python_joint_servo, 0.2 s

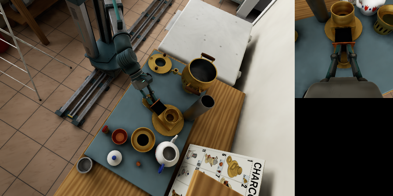R joints 45 81 111 117 39 -36 130, 701 -543 52, 77 -26 -58, -31 -95 1, 15. Torso joints 658. Camera 746 -832 718, -10 39 -91, 88 47 11
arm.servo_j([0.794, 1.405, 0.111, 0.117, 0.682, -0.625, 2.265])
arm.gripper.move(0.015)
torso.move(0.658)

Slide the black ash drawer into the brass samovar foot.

arm.servo_j([0.773, 1.411, 0.124, 0.130, 0.660, -0.616, 2.296])
arm.gripper.move(0.000)
